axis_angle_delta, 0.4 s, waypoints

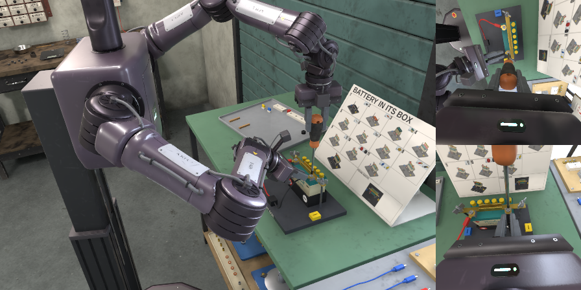R 532 -11 138, 76 21 -62, 27 -96 0, 8. L 565 -9 301, 0 0 -100, 100 2 0, 31. Base. Camera 278 -887 814, 1 85 -52, 99 -7 -8

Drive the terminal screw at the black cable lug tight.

right position: 0.0 0.0 -0.1; rotation: 0.21 0.97 0.10 0.2; gripper: 0.0
left position: 0.2 0.1 -0.2; rotation: 0.01 0.00 1.00 17.9; gripper: 2.2
base: 0.0 0.0 0.0
